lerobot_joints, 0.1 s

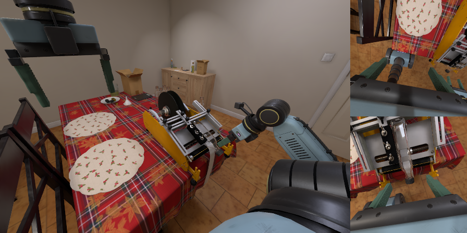R joints -37 40 67 138 70 -97 4, 240 -503 199, 52 -5 -85, -8 -100 0, 90. L joints 134 -9 -108 54 -41 98 -120, 414 -80 462, 0 0 -100, 0 -100 0, 110. Torso joints 253. Camera 88 -60 550, 64 -58 -50, -67 -74 0
{"right_j1.pos": -36.9, "right_j2.pos": 40.1, "right_j3.pos": 66.9, "right_j4.pos": 137.9, "right_j5.pos": 69.9, "right_j6.pos": -96.7, "right_j7.pos": 4.1, "right_grip.pos": 82, "left_j1.pos": 134.4, "left_j2.pos": -8.7, "left_j3.pos": -107.5, "left_j4.pos": 54.5, "left_j5.pos": -41.0, "left_j6.pos": 98.3, "left_j7.pos": -120.2, "left_grip.pos": 100, "t1.pos": 252.8}

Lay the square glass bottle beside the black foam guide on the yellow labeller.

{"right_j1.pos": -38.3, "right_j2.pos": 42.4, "right_j3.pos": 71.6, "right_j4.pos": 138.4, "right_j5.pos": 74.2, "right_j6.pos": -98.7, "right_j7.pos": 5.9, "right_grip.pos": 82, "left_j1.pos": 134.4, "left_j2.pos": -8.7, "left_j3.pos": -107.5, "left_j4.pos": 54.5, "left_j5.pos": -41.0, "left_j6.pos": 98.3, "left_j7.pos": -120.1, "left_grip.pos": 100, "t1.pos": 252.8}
